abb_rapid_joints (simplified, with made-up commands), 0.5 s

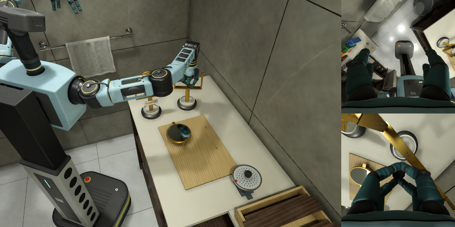R joints 107 68 -109 66 -83 90 -156, 496 -526 177, -1 0 -100, 89 -46 -2, 0, tips 20 0 127, 19 7 132, -19 3 130, -19 -3 130. L joints 145 7 -131 41 -34 115 -64, 492 148 514, 0 0 -100, 0 -100 0, 112, tips 19 66 131, 19 -66 131, -19 -66 131, -19 66 131. Torso joints 732. Base. Camera -524 -781 986, 67 24 -70, 33 -94 -1
T_ROB_R: MoveAbsJ [106.7,68.3,-108.6,66.1,-83.1,90.4,-155.9], v10, fine, tool0;
T_ROB_R: g_MoveTo 0.0;
T_ROB_R: Set_thumb [19.6,0.0,126.9];
T_ROB_R: Set_index [18.6,7.2,132.2];
T_ROB_R: Set_middle [-18.6,3.0,130.0];
T_ROB_R: Set_ring [-18.6,-3.1,130.3];
T_ROB_L: MoveAbsJ [145.2,7.3,-131.1,40.6,-33.5,115.0,-64.5], v10, fine, tool0;
T_ROB_L: g_MoveTo 111.7;
T_ROB_L: Set_thumb [18.6,66.1,131.1];
T_ROB_L: Set_index [18.6,-66.1,131.0];
T_ROB_L: Set_middle [-18.6,-66.1,131.0];
T_ROB_L: Set_ring [-18.6,66.1,131.0];
Set_torso [732.1];
Set_base [0.0,0.0,0.0];

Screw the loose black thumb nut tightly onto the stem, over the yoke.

T_ROB_R: MoveAbsJ [102.4,60.5,-107.8,58.2,-81.3,87.5,-161.2], v100, fine, tool0;
T_ROB_R: Set_thumb [18.0,18.3,115.0];
T_ROB_R: Set_index [18.6,-32.1,99.8];
T_ROB_R: Set_middle [-18.6,-31.7,100.2];
T_ROB_R: Set_ring [-18.6,32.4,101.0];
T_ROB_L: MoveAbsJ [145.3,7.3,-131.0,40.6,-33.5,115.1,-64.4], v10, fine, tool0;
Set_base [0.1,-0.1,0.0];
